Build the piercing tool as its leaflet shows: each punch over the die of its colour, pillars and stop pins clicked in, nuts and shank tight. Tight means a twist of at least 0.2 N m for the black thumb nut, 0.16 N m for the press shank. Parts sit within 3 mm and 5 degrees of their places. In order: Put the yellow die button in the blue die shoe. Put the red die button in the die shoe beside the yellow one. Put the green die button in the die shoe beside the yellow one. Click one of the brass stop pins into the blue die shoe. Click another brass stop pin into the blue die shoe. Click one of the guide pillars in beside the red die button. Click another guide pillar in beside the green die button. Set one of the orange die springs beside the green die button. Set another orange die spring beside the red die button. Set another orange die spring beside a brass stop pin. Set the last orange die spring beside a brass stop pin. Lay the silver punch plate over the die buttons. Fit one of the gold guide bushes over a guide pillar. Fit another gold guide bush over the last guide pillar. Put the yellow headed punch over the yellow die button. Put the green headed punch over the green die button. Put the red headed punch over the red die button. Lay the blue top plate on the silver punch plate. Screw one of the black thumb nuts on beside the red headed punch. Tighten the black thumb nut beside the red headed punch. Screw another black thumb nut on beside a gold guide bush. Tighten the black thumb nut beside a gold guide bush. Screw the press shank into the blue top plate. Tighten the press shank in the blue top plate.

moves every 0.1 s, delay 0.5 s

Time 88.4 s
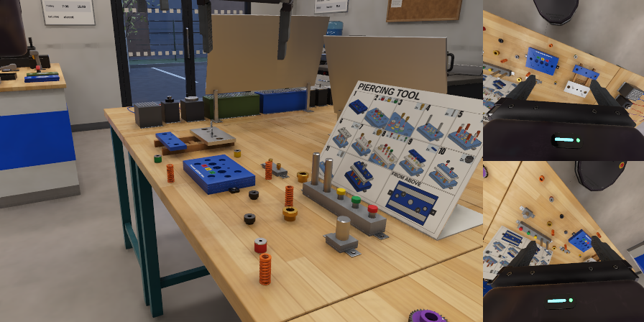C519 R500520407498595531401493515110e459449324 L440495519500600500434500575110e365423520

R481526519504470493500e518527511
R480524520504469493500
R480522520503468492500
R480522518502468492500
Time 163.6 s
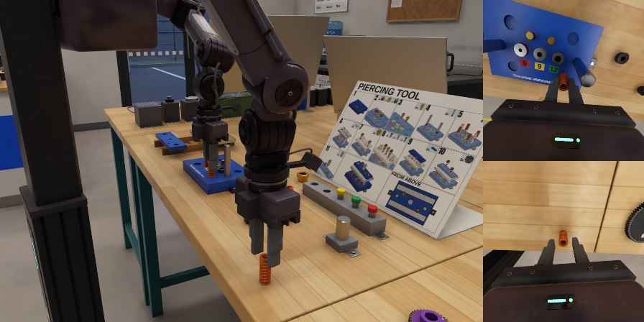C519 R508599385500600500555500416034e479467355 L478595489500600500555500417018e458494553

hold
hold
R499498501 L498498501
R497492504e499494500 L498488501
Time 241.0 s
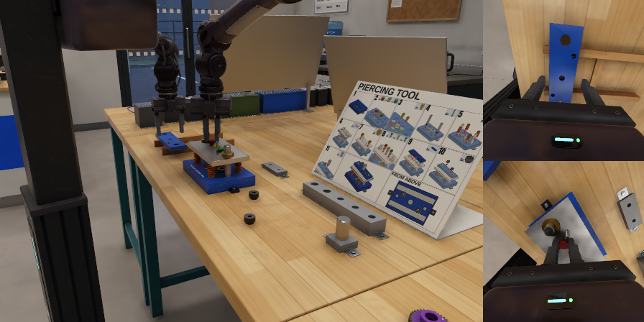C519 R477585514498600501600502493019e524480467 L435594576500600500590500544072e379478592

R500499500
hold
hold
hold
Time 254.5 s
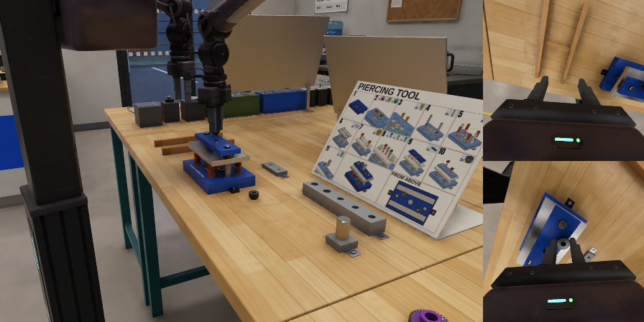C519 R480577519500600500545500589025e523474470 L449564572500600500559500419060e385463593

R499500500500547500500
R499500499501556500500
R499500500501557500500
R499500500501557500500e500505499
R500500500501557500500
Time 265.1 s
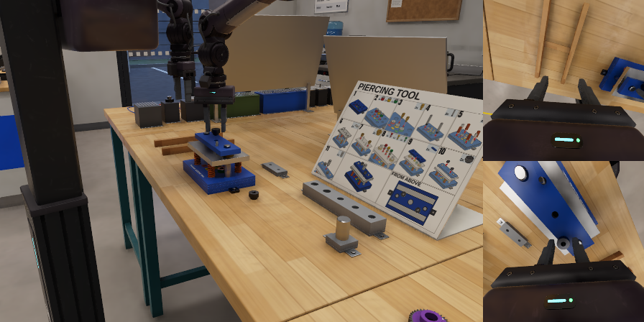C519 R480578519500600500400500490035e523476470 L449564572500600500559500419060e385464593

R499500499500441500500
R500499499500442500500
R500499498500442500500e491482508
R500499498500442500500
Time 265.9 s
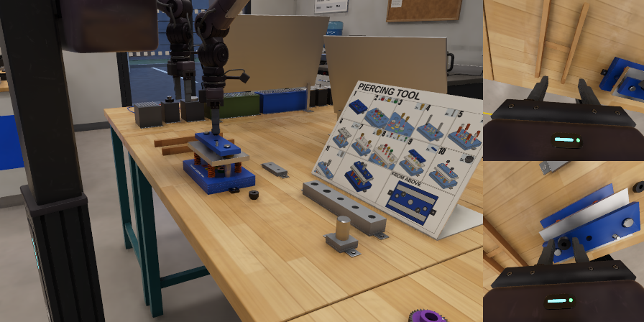C519 R480577519501600500540499409035e517460476 L449563572500600500559500419060e385463593

R501500498500442500500e502502499
R500500498500441501500e499499501
R499499499500441500500e499499501
R500499499500442500500e500501500
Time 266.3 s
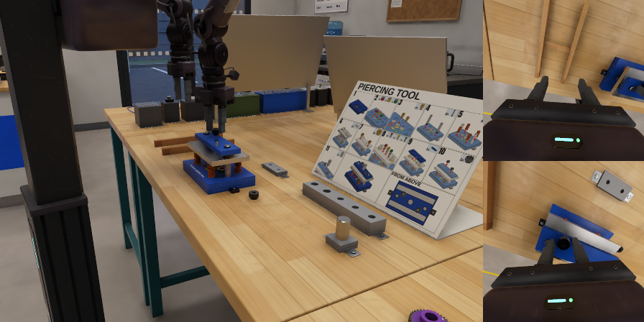C519 R480577519501600500593499463035e512453480 L449564572500600500559500419060e385463593

R500499499500442500500e502503499
R500499499500442500500e501502500
R500500498500442500500e501503500
R500500498500442500500
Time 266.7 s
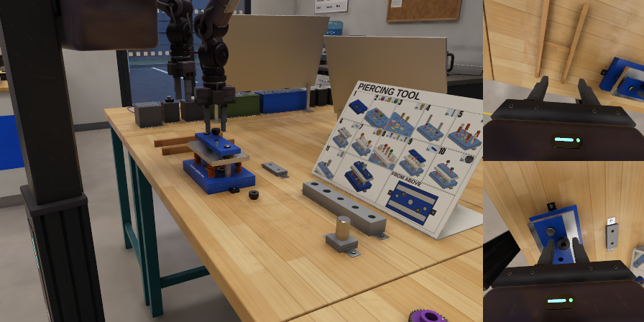C519 R480577519500600500581500559035e512453480 L449564572500600500559500419060e385463593

R499499498500445500475
R499499499500466500500
R499499499500488500500
hold
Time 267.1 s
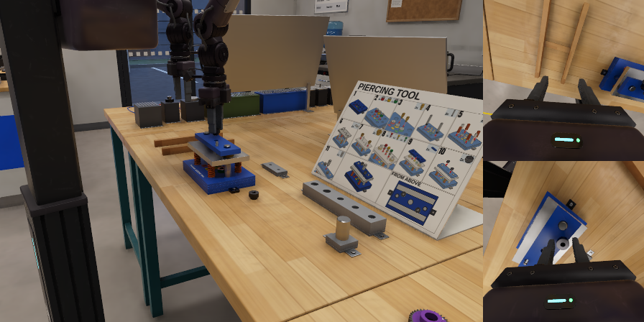C519 R480578519500600500506500600035e513453479 L449564572500600500559500419060e385463593

R500500498
hold
hold
hold
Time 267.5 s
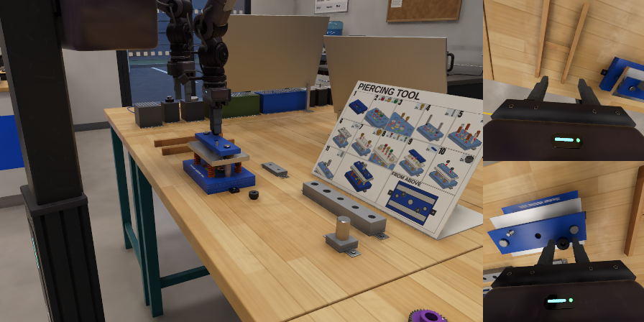C519 R480577519500600500465500594035e509450481 L449564572500600500559500419060e385463593

R499499499
hold
R499499499500504500500
R499499499500524500500
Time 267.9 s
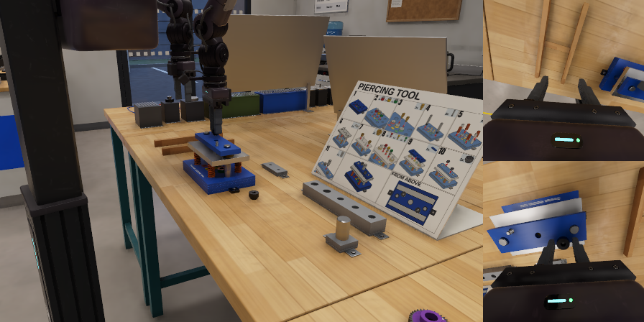C519 R480578519500600500465500594025e509450481 L449563572500600500559500419060e385463593

R499499499500545500500
R499499499501555500500
R499499499501556500500
R499499499500556500500
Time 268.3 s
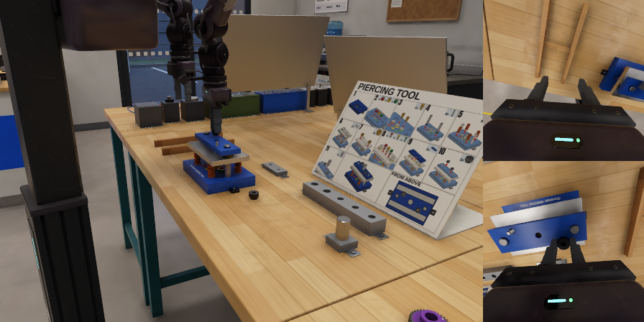C519 R480578519500600500467500594025e509450481 L449564572500600500559500419060e385463593

R499499500501557500500
R499499500501557500500
R499499500501557500500
R500499500501557500500
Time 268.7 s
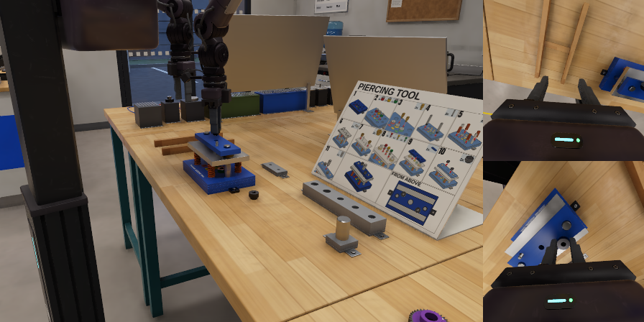C519 R480578519500600500540500592025e515457478 L449564572500600500559500419060e385463593

R500499500501557500500
R500499500501556500500e505516494
R500499500501557500500
R500499500501557499500
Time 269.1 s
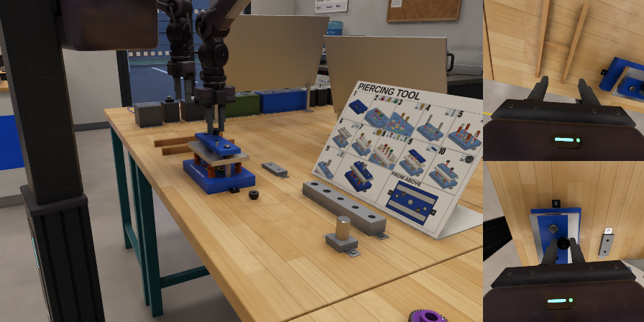C519 R480578519500600499596500530025e520466474 L449563572500600500559500419060e385463593

R500499500501557499500
R500499500501556500500
R500499500500556500500e501513496
R501499499500556500500e500501500
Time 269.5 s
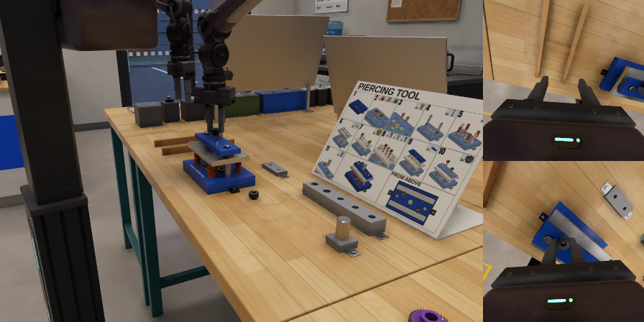C519 R480578519500600500585500448025e523473470 L449563572500600500559500419060e385463593

R501499499501556500500
R501499499500556500500e500500500
R501499499500557500500e499500501
R500499499500556500500e499497502
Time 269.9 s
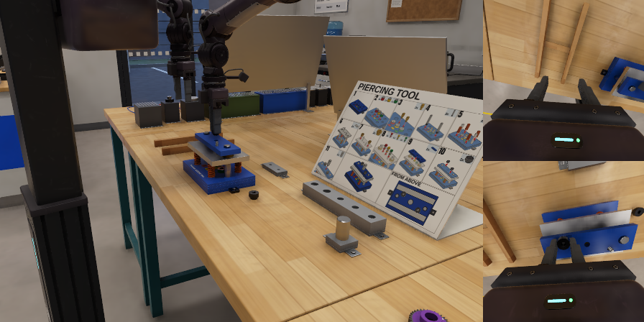C519 R480578519500600500516500401025e524481468 L449564572500600500559500419060e385463593

R500499499500556500500e499501501
R500499499500556500500e499498502
R500499499500556500500
R500499498500556500500e500510497
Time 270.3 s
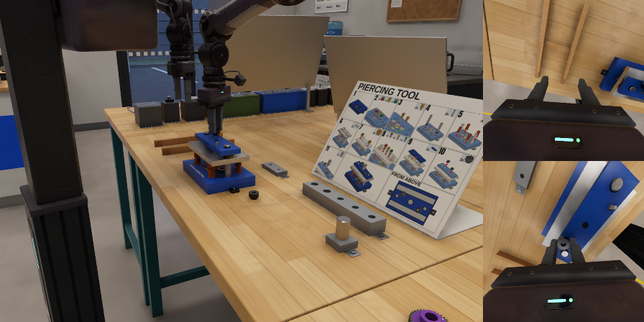C519 R480578519500600500436500423025e524481468 L449563572500600500559500419060e385463593

R500499498500554500510e500503499
R500499498500545500500e499498502
R500499499500534500500
R500499498500519500500
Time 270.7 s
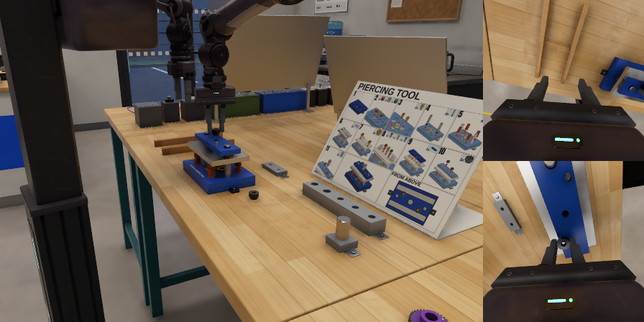C519 R480578519500600500400500508025e524481467 L449564572500600500559500419060e385463593

hold
R499500498
hold
hold
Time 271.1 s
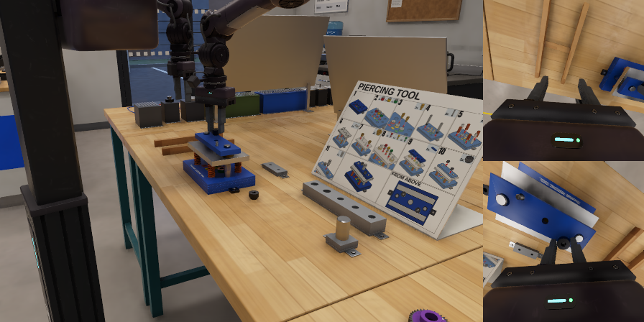C519 R480578519500600500423500564035e524483467 L449564572500600500559500419060e385463593

hold
R500499499500476500500
R500499499500452500500e498484507
R500499499500444500500
R499499498500443500500
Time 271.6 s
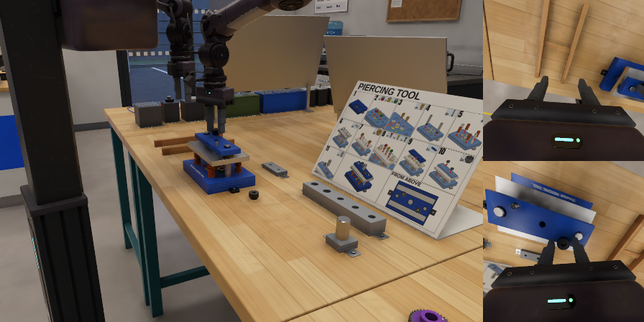C519 R480578519500600500424500565035e524483467 L449564572500600500559500419060e385463593

R499499498501443500500
R500500498501442500500e496482507
R500499499500443500500
R500499499500443500500
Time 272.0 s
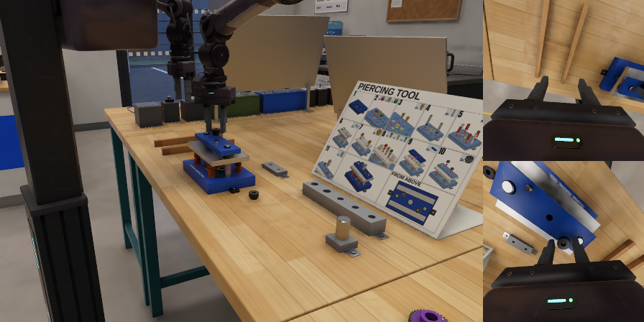C519 R480578519500600499400500503035e524478469 L449564572500600500559500419060e385463593

R500499499500443500500e492482509
R500499498500443500500
R500499498500443500500
R499499499500443500500e489480510
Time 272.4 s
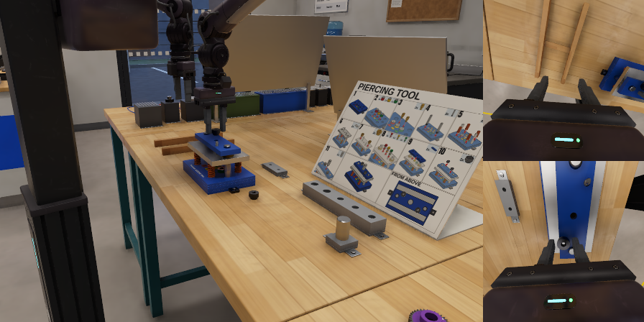C519 R480578519500600500433500425035e522471472 L449563572500600500559500419060e385463593

R500500499500443500500
R500499498501444500500
R500499498501443500500e486481509
R500499498500443500500e490489507
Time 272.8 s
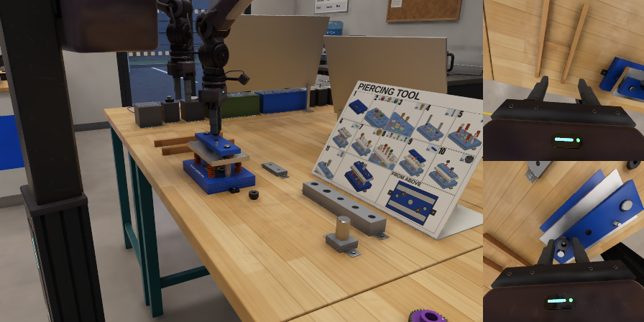C519 R480578519500600500503500400035e519463475 L449563572500600500559500419060e385464593

R500499499500443500500e498498502
R499500499500443500500e499500501
R500500499500443500500e499500501
R500499498500443500500e500501500
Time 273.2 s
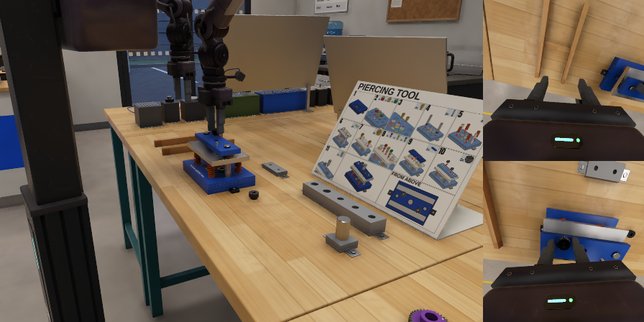C519 R480578519501600500585500447035e513454479 L449563572500600500559500419060e385463593

R500499498500443500500e500500500
R500500498500443500500e501503500
R500499498500443500500e502504499
R500499499500443500500e502503499
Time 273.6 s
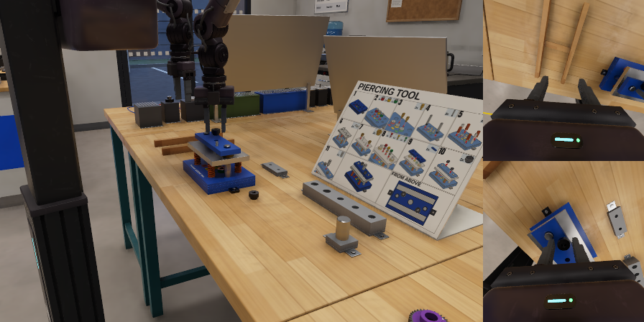C519 R480578519500600500598500520035e512453480 L449564572500600500559500419060e385463593

R499500499500443500500e498499502
R499500499500447500475e498500502
R499499499500467500500
R500499498
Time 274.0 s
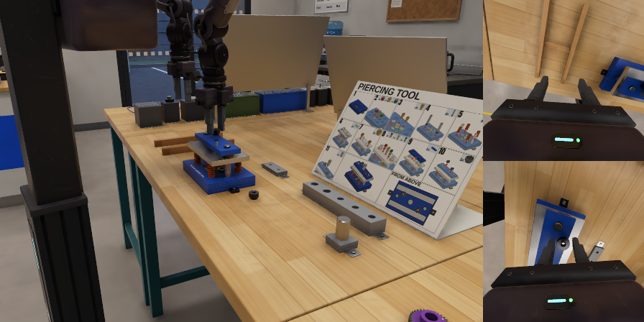C519 R480578519500600500548500588035e513454479 L449564572500600500559500419060e385463593

hold
Re503505499
hold
R500499499500504500500
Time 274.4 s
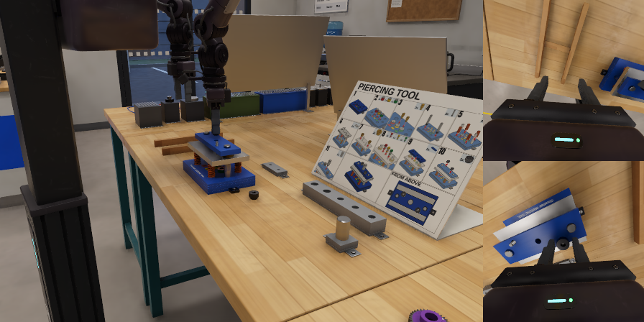C519 R480578519500600500477500597028e512453480 L449564572500600500559500419060e385463593

R500499499501523500500
R500499499501544500500
R500500499501553500500
R500500499501554500500
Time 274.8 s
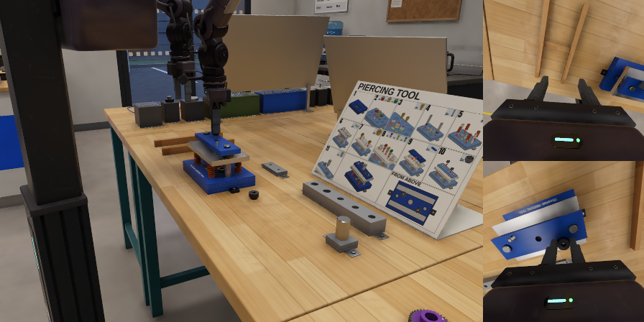C519 R480578519500600500478500598025e513454479 L449563572500600500559500419060e385463593

R500500499501555500500
R500500499501555500500
R500500499500554500500e506517494
R500500499500554500500
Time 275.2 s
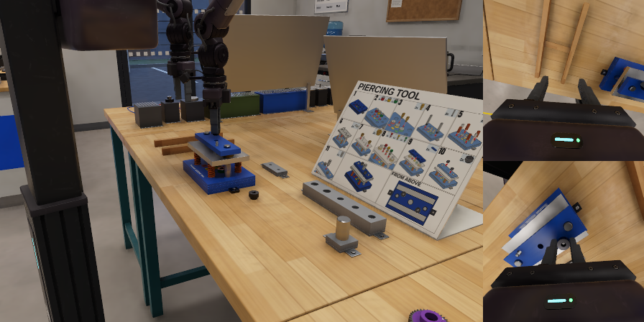C519 R480578519500600500542500591025e517460477 L449563572500600500559500419060e385463593

R500500499501555500500
R500500499501555500500
R500500499500555500500
R500500499500554500500e501514497
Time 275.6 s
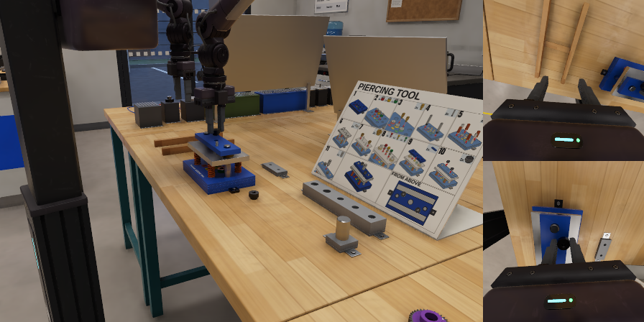C519 R480578519500600500592500540025e521468473 L449564572500600500559500419060e385463593

R500500499500554500500
R500500499500555500500
R500500499500555500500e500508498
R500500499500555500500e499502501
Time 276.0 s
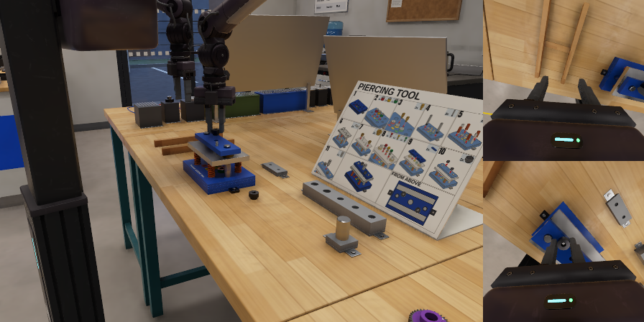C519 R480578519500600500591500459025e523476470 L449563572500600500559500419060e385463593

R499500499500554500500e500505499
R499500499500554500500e499502501
R500500499500555500500e499501501
R500500499500555500500e499498502
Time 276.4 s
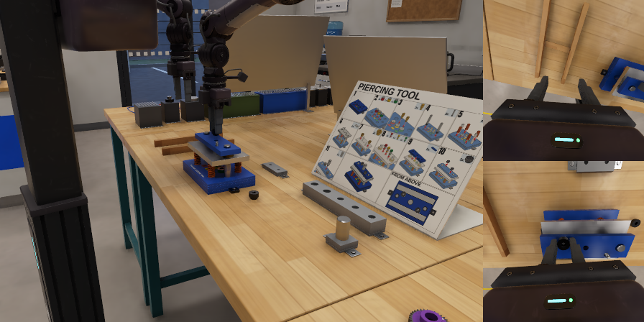C519 R480578519500600500531500405025e524481468 L449563572500600500559500419060e385463593

R500500499500555500500e499501501
R500500499500555500500e499498502
R500500499500555500500e499499502
R500500499500555500500e499498502
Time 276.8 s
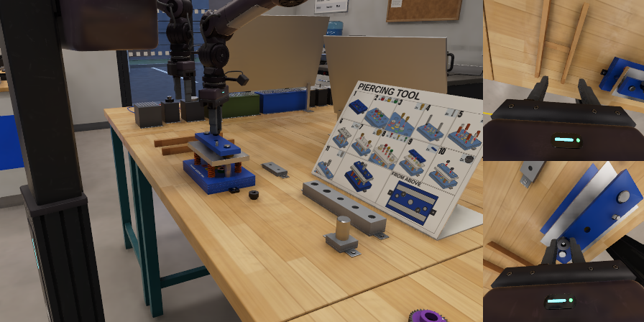C519 R480578519500600500442500419025e524482467 L449563572500600500559500419060e385463593

R500500499500554500500
R500500499500553500510
R500500499500545500500
R500500499500533500500e499507499
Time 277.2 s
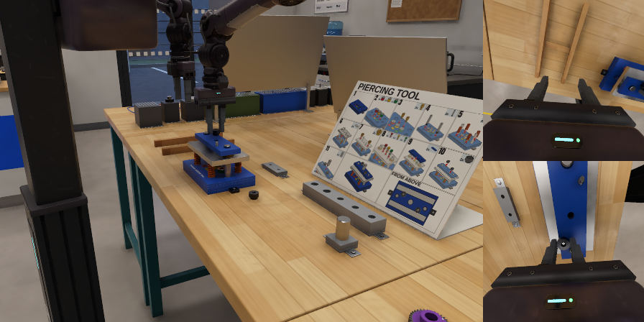C519 R480578519500600500401500489025e524481467 L449564572500600500559500419060e385463593

R500500499500518500500
hold
hold
hold
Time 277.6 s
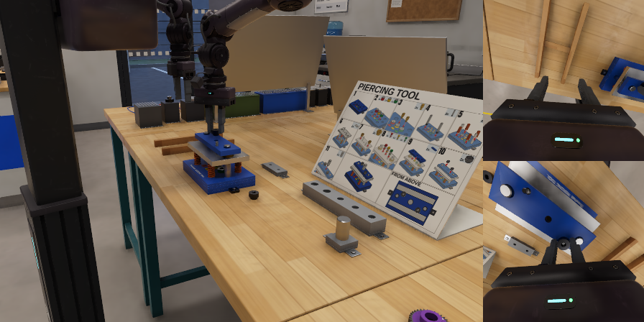C519 R480578519500600500415500553025e524485466 L449563572500600500559500419060e385463593

R499499498
hold
hold
hold
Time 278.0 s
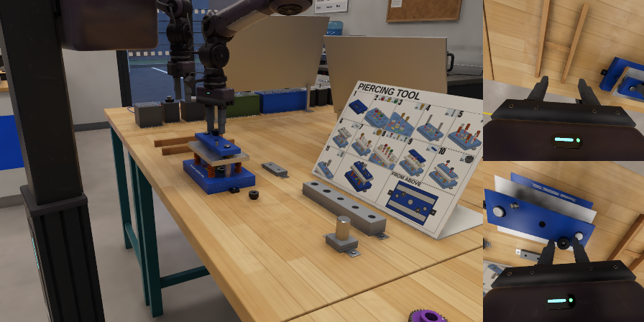C519 R480578519500600500425500566035e524486466 L449564572500600500559500419060e385463593

R500499499501476500500
R500499499501452500500
R500499499500444499500e499483507
R499500498500444499500
R499499498500444500500
R500499499500444500500e497483507
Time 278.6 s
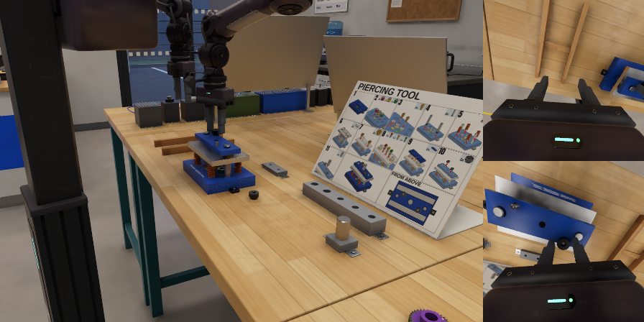C519 R480578519500600500421500562035e524485466 L449563572500600500559500419060e385463593

R500499499500444500500
R500500498500444500500
R500500498500443500500e495482508
R500499498500444500500
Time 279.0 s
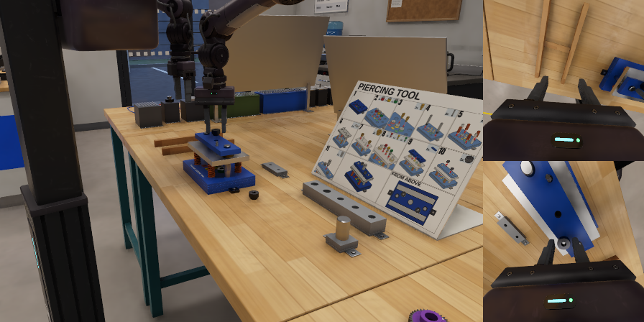C519 R480578519500600500402501482035e524478469 L449564572500600500559500419060e385463593

R499499499500444500500
R499499499500444500500e490480510
R500499499500444500500
R500499498500444500500
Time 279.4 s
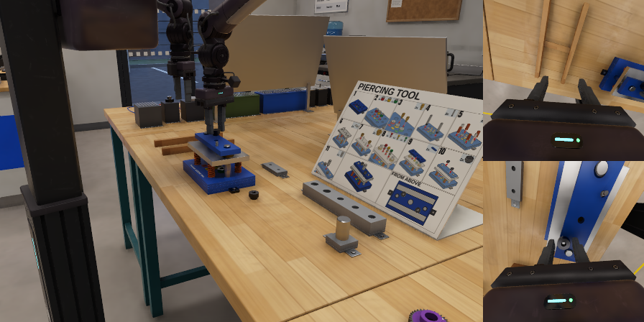C519 R480578519500600500449500414035e522470472 L449564572500600500559500419060e385463593

R500499498501444500500
R500499498501443500500e487481509
R500499499500443500500e489486508
R499499499500444500500e493494505
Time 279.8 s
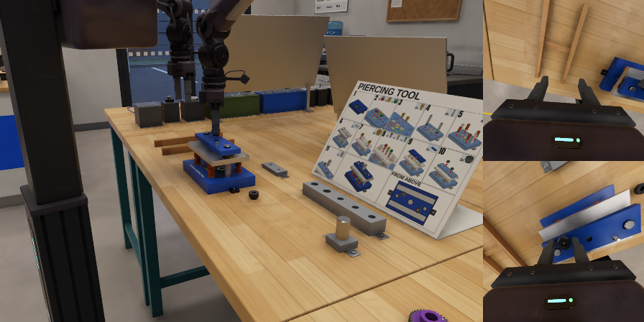C519 R480578519500600500532500405035e518462476 L449564572500600500559500419060e385463593

R500500499500444500500e499500501
R500500498500444500500e501502500
R500499498500444500500e499500501
R500499499500444500500e499500501
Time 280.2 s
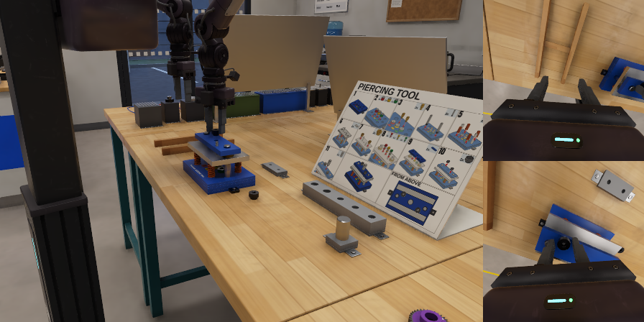C519 R480578519500600500596500473035e513455479 L449563572500600500559500419060e385463593

R500499499500443500500e500501500
R499499499500447500500e499499501
R499500498500468500500
R500500498500489500500
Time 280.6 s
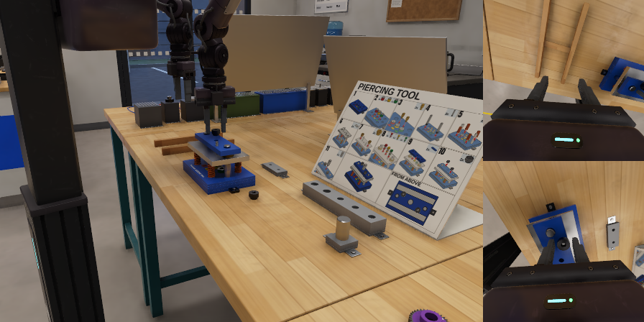C519 R480578519500600500584500555035e513454480 L449563572500600500559500419060e385463593

hold
hold
R500499499500500500475
hold
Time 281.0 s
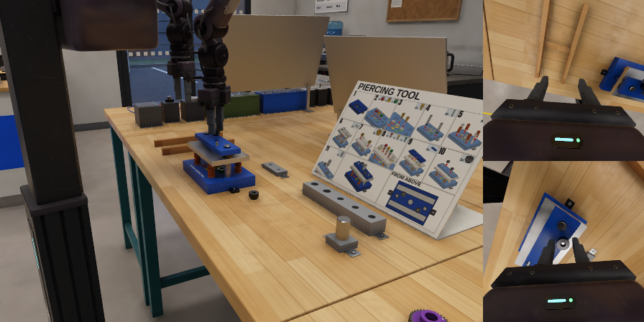C519 R480578519500600500530500595035e512453480 L449563572500600500559500419060e385463593

hold
R499500498
hold
hold
R500500499501504500500
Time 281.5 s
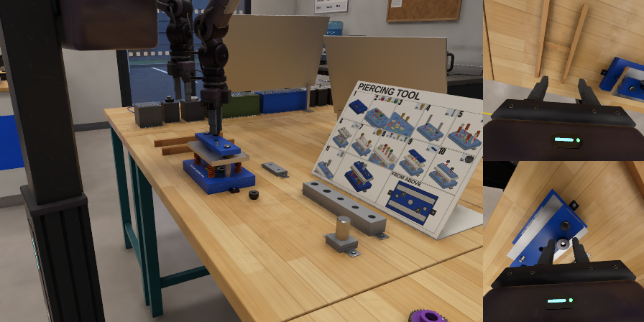C519 R480578519500600500526500596035e512453480 L449564572500600500559500419060e385463593

R500500499501524500500
R500500499501545500500
R500500499501554500500
R500500499501555500500
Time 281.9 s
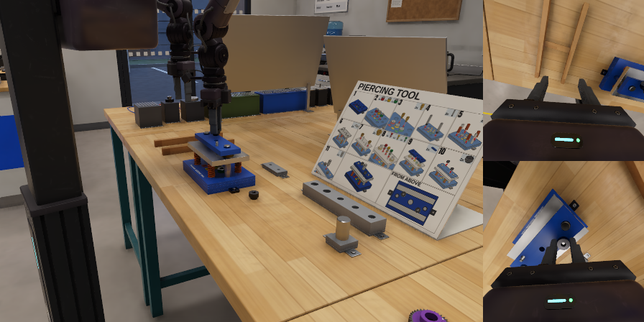C519 R480578519500600499526500596025e512453480 L449563572500600500559500419060e385463593

R500500499501555500500
R500500499501556500500e509517492
R500500499501556500500
R500500499500555500500
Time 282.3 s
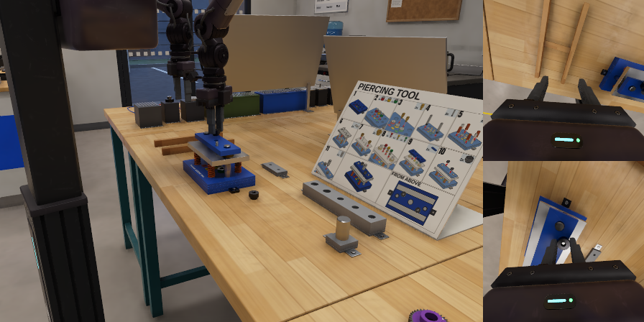C519 R480578519500600499581500559025e516459477 L449564572500600500559500419060e385463593

R500500499500555500500
R500500499500555500500
R500500499500555500500e503516495
R500500499500553500500
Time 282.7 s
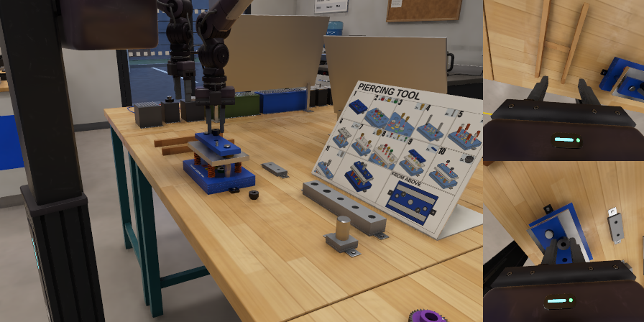C519 R480578519500600500599500489025e521467473 L449563572500600500559500419060e385463593

R500500499500540499500
R500500499500526500500
R500500499500520500500
R500500499500518500500
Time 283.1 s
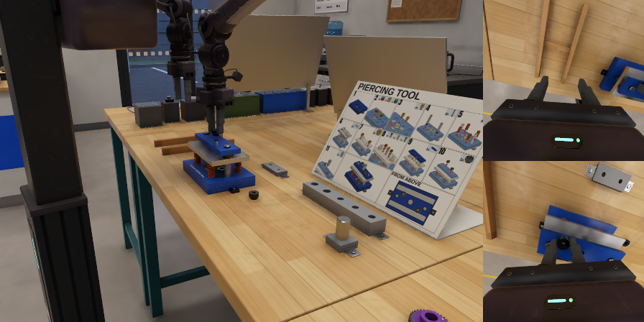C519 R480578519500600500559500419025e523475470 L449564572500600500559500419060e385463593

R500500499500518500500
R500500499500521500500
R500500499500534500500e499505500
R500500499500547500500e499498502
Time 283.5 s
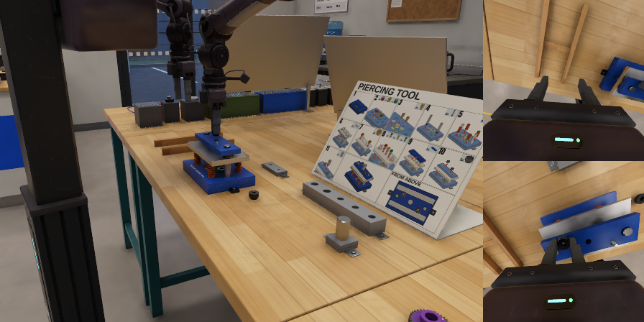C519 R480578519500600500515500401025e524479468 L449563572500600500559500419060e385463593

R500500499500554500500e499501501
R500500499500555500500e499501501
R500500499500555500500e499501501
R500500499500552500510e499498502
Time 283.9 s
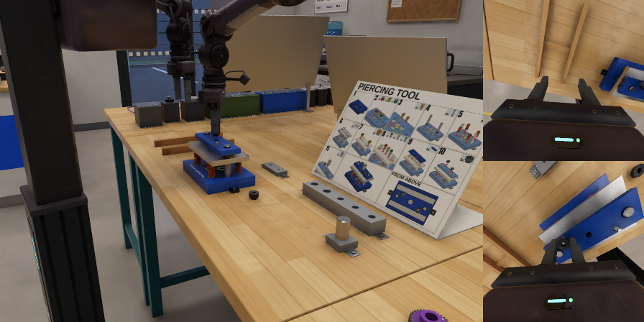C519 R480578519500600500476500403025e524482467 L449563572500600500559500419060e385463593

R500499499500479500509e500500500
hold
hold
hold
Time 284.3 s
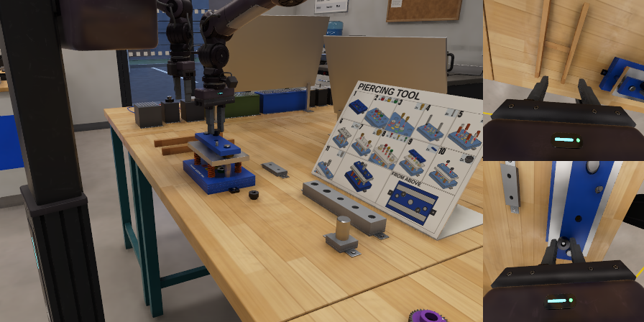C519 R480578519500600500413500450025e524481468 L449563572500600500559500419060e385463593

hold
R499500498500501500476
hold
hold
